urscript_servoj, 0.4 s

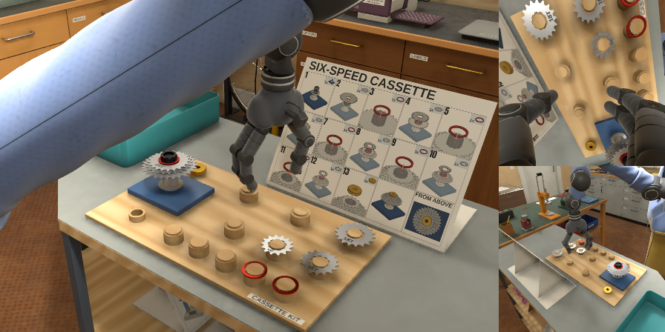R joints -24 125 16 107 -67 27 -7, 653 -587 130, 1 2 -100, -66 75 1, 85, tips 0 -54 177, 15 53 179, -15 53 178. Torso joints 573. Base. Camera -315 -760 691, 85 19 -49, 23 -97 1
servoj([-0.4172, 2.1830, 0.2728, 1.8620, -1.1690, 0.4737, -0.1191])
rq_move(113)
set_thumb([0.000, -0.054, 0.177])
set_index([0.015, 0.053, 0.179])
set_middle([-0.015, 0.053, 0.178])
set_torso([0.573])
set_base([0.000, 0.000, 0.0000])

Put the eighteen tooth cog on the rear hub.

servoj([-0.3543, 2.1217, 0.1469, 1.7550, -1.2112, 0.4587, -0.3477])
set_middle([-0.015, 0.052, 0.179])
set_base([0.000, 0.000, -0.0004])
